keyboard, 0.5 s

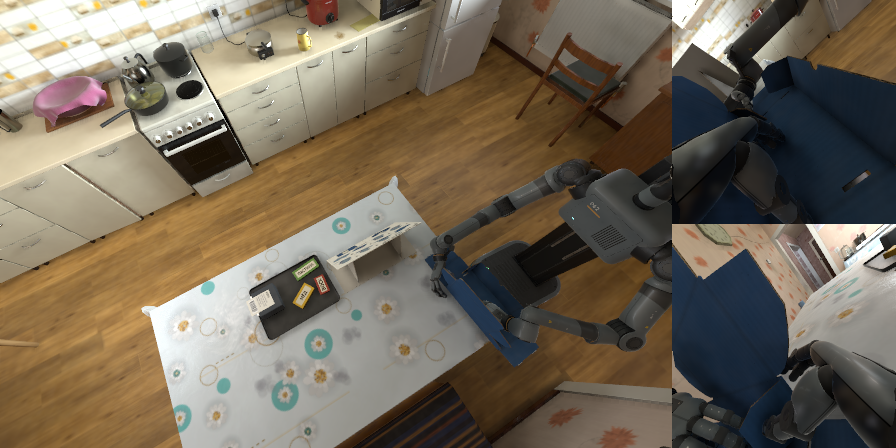R 433 1352 316, 55 23 -80, -83 1 -56, 64, tips 17 6 123, 27 86 125, 6 86 125, -16 86 121. L 579 1386 209, -7 100 -4, 53 0 -85, 96, tips 17 13 122, 29 -106 123, 6 -107 125, -18 -107 121. Base. Camera 1403, -6 89 44, 100 7 0

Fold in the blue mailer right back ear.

R> a20 s37 e4
